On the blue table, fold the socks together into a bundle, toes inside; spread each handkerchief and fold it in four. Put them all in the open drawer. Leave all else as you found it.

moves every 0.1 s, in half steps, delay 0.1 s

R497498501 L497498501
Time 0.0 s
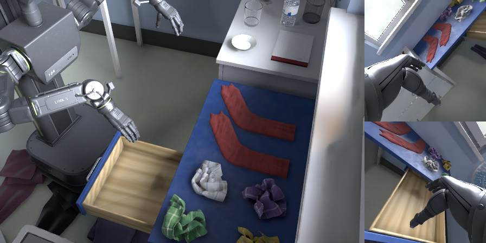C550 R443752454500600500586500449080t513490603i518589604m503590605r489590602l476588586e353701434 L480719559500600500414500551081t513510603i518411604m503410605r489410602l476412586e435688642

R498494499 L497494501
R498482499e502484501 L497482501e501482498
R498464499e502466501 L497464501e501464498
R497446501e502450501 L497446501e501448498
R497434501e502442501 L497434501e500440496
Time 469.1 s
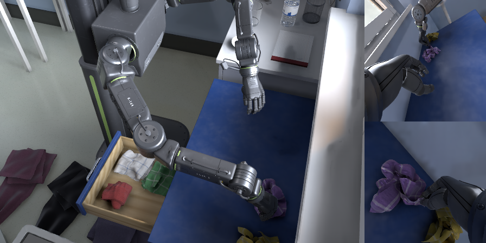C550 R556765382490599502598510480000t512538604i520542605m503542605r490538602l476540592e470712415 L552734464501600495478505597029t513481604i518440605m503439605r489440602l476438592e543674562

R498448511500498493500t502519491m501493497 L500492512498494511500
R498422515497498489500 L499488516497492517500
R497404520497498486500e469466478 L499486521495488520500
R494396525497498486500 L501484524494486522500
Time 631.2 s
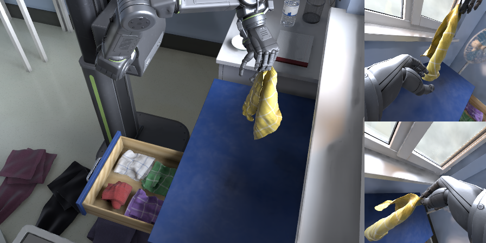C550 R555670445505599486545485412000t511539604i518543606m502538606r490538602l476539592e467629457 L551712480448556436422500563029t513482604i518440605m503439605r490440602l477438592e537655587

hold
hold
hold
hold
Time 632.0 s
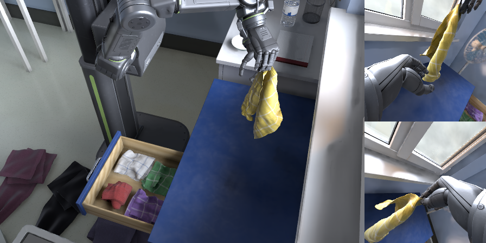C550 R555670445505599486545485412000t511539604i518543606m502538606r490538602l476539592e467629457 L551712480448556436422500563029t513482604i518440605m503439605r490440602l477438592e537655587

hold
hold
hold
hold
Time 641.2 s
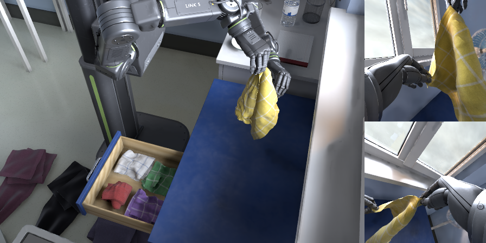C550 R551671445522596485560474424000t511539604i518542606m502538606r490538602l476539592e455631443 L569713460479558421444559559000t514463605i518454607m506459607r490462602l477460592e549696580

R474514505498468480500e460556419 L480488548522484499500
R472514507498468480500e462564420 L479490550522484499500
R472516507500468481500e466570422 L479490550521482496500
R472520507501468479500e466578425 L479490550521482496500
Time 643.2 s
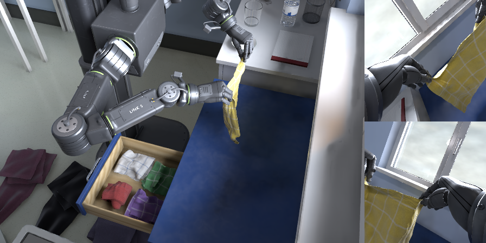C550 R530704451566567532574435484000t511539604i518541605m502538605r490538602l476539592e417696408 L548708500517595476421528554000t514462605i518454607m506460606r490462602l477460592e545675596

hold
hold
hold
hold
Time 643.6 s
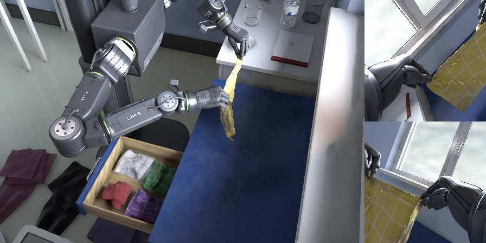C550 R529708452566565537573433487000t511539604i518541605m502538605r490538602l476539592e415699409 L546708502519596482419526553000t515462605i518454607m506460606r490462602l477460592e543670595

hold
hold
hold
hold
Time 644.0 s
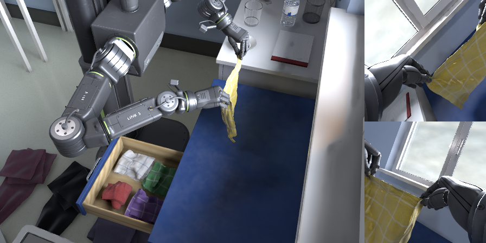C550 R529708452566565537573433487000t511539604i518541605m502538605r490538602l476539592e415699409 L546707502519597482419526553000t515462605i518454607m506460606r490462602l477460592e543670595

hold
hold
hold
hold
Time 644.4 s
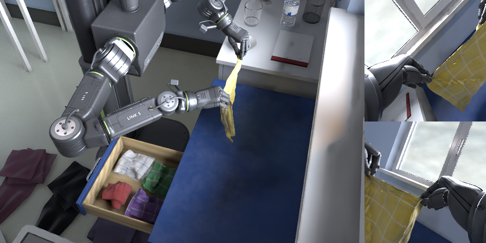C550 R529708452566565537573433487000t511539604i518541605m502538605r490538602l476539592e415698409 L546707502519597482419526553000t515462605i518454607m506460606r490462602l477460592e543670595

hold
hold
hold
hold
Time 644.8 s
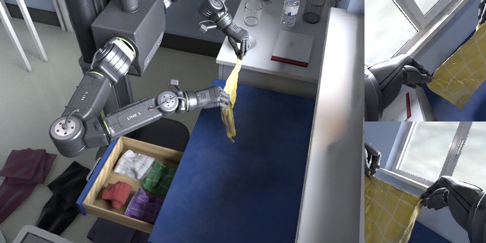C550 R529708452566565537573433487000t511539604i518541605m502538605r490538602l476539592e415698409 L546707502519597482419526553000t515462605i518454607m506460606r490462602l477460592e543670595

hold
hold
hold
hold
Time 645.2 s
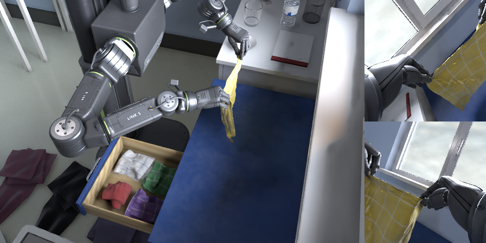C550 R529708452566565537573433487000t511539604i518541605m502538605r490538602l476539592e415698409 L546707501519597482419526553000t515462605i518454607m506460606r490462602l477460592e543670595

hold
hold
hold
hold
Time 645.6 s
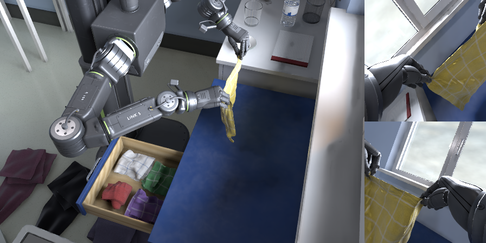C550 R529708452566565537573433487000t511539604i518541605m502538605r490538602l476539592e415698409 L546707502519597482419526553000t515462605i518454607m506460606r490462602l477460592e543670595

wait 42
R513496498498502503500 L512498496e497490498
R528494493496506510500 L530498490501500498500e493478496
R549492485495510516500 L550498484504500498500e488464493
R565490482496512521500e577442486 L565496479504500498500e490468487
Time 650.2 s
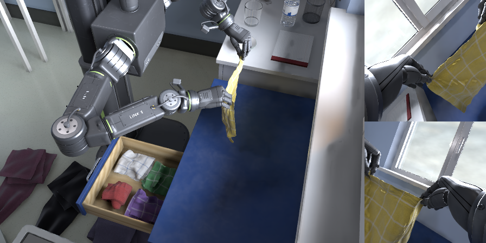C550 R532708451565568535575435487000t511539604i518541605m502538606r490538602l476539592e417697408 L549707500519597482419526553000t515462605i518454607m506460606r490462602l477460592e543669594

R575492478495514523500 L573496477505498496500e495482481
R579492478494514525500 L578496476e502498478
R579492478493512524500 L578496476
R580492477494512522500 L578496476502500497500
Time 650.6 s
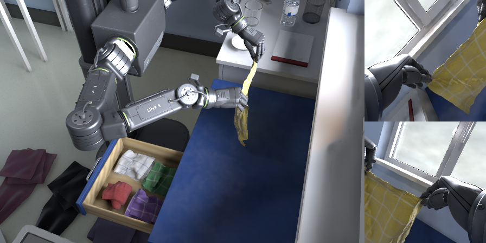C550 R544707447557577529582445483000t511539604i518542605m502538606r490538602l476539592e430687406 L561707496520597485419525553000t515462605i518454607m506460606r490462602l477460592e542665592

R580494477493512519500 L578498476
R580496477494512517500 L578500476
R578498476492510516500 L580500474
R578500476493508515500 L580502474
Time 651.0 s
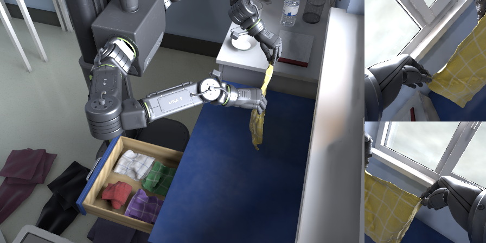C550 R557707442550584523587454479000t511539604i518542605m502538606r490538602l476539592e444677408 L574707492521597486419525554000t515462605i518454607m506460606r490462602l477460592e543667588

R578500476493508515500 L578502473
R578502476494508513500 L577506474
R573510477493508515500 L570512477
R561520481491508515500 L558524482
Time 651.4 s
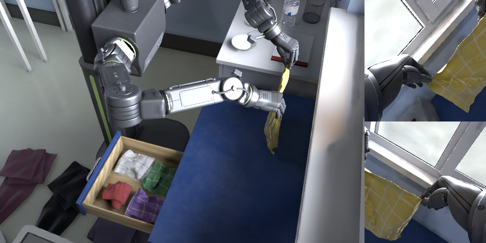C550 R570708438543588519589462477000t511540604i518542605m502538606r490538602l476539592e457671412 L587708487521597486419525554000t515462605i518454607m506460606r490462602l477460592e545671582

R529538492492508514500 L528540493498502499500
R495552504494506510500 L493556503
R464558513495504509500 L463560515498502499500
R448558520494502506500 L446558519e505518526
